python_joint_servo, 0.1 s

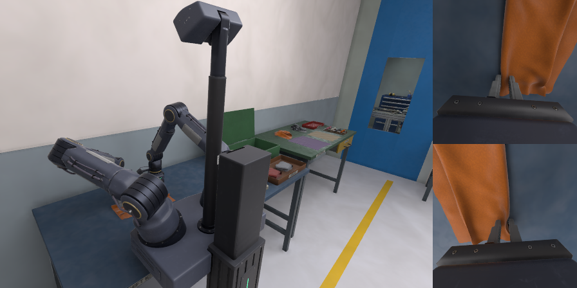R joints -27 67 -27 88 10 35 -79, 505 -98 813, -3 0 -100, 100 -9 -3, 17. L joints 17 70 37 85 -70 60 -39, 519 111 813, -3 0 -100, -100 3 3, 17. Torso joints 571. Base. Camera -515 498 1523, 65 -68 -33, -71 -70 6
right.servo_j([-0.470, 1.161, -0.477, 1.533, 0.180, 0.618, -1.384])
right.gripper.move(0.017)
left.servo_j([0.289, 1.226, 0.642, 1.481, -1.220, 1.047, -0.675])
left.gripper.move(0.017)
torso.move(0.571)
base.move(0.000, 0.000, 0.000)

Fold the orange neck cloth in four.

right.servo_j([-0.467, 1.164, -0.473, 1.541, 0.180, 0.610, -1.387])
right.gripper.move(0.015)
left.servo_j([0.290, 1.227, 0.637, 1.489, -1.221, 1.043, -0.664])
left.gripper.move(0.014)
torso.move(0.570)
